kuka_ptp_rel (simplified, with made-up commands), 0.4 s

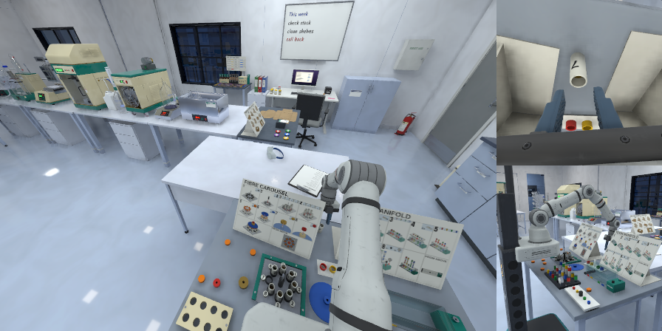R joints 4 60 79 -6 62 -13, 622 -61 91, -34 -7 -94, 21 -98 0, 35. Torso joints 592. Base. Camera 8 174 857, 77 22 -60, 28 -96 0

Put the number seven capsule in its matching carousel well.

PTP_REL {A1 0.05, A2 0.28, A3 0.40, A4 -0.06, A5 -0.67, A6 0.05}
